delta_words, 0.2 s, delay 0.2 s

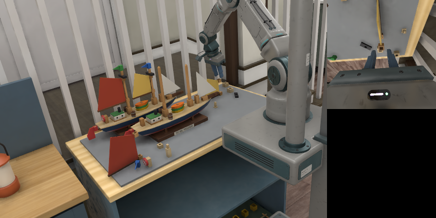R 219 572 1583, 21 97 13, -55 0 83, 29. Base. Camera 703, -6 42 91, 99 13 0

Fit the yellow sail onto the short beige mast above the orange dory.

R down 9 tipaway 0 B500500500
